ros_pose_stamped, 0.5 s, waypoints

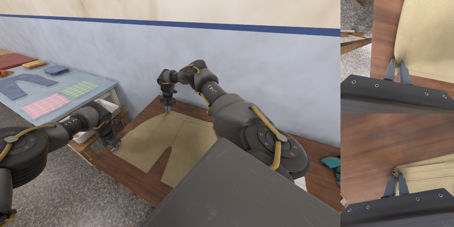R 609 -496 136, 0 0 -100, -94 -35 0, 9. L 577 -58 135, 0 0 -100, -94 -35 0, 12. Base. Head -43 43. Camera 109 -56 724, 54 -50 -68, -68 -73 0
right_pose: {position: {x: 0.6088, y: -0.4959, z: 0.1357}, orientation: {x: -0.821, y: 0.570, z: -0.002, w: 0.001}}
right_gripper: {position: 0.0092}
left_pose: {position: {x: 0.5774, y: -0.0583, z: 0.1351}, orientation: {x: 0.820, y: -0.572, z: 0.002, w: 0.001}}
left_gripper: {position: 0.0120}
base: {forward: 0.0000, left: 0.0000, turn_left: 0.000}
head: {pan: -0.750, tilt: 0.750}

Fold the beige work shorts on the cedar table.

right_pose: {position: {x: 0.6036, y: -0.4992, z: 0.1322}, orientation: {x: -0.821, y: 0.571, z: -0.001, w: 0.001}}
right_gripper: {position: 0.0042}
left_pose: {position: {x: 0.5725, y: -0.0598, z: 0.1330}, orientation: {x: 0.820, y: -0.572, z: 0.000, w: 0.000}}
left_gripper: {position: 0.0060}
head: {pan: -0.747, tilt: 0.750}
